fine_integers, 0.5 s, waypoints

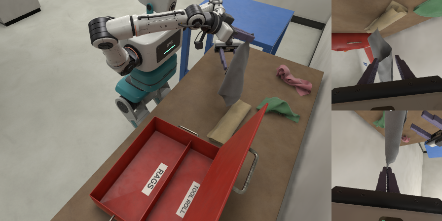R 512 8 431, 58 70 -42, -77 64 0, 3. L 452 106 198, 62 -77 -19, 78 63 0, 56. Base. Camera 704 -803 904, -38 53 -76, 81 59 1
51245,780,43069,-8758,18572,5576,345,45190,10608,19792,7810,16276,-6448,5628,0,0,0

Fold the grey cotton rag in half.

51551,661,43114,-8384,18705,5344,179,45325,10334,19881,7395,16325,-6167,5628,-10,2,3
